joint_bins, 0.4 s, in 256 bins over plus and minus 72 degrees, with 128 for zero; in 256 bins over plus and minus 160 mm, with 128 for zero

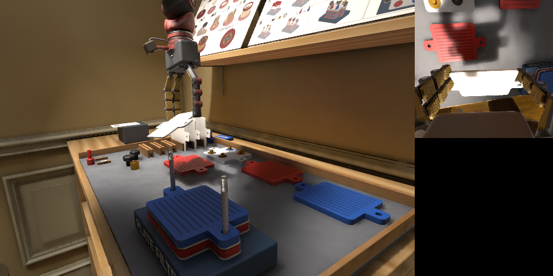R joints -33 33 40 71 -9 45 31, 543 293 164, -7 -18 -98, 16 -97 16, 119. Torso joints 426. Camera 350 -313 252, 38 90 -23, 92 -39 -4

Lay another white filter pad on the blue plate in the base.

144 132 125 128 135 145 107 222 128
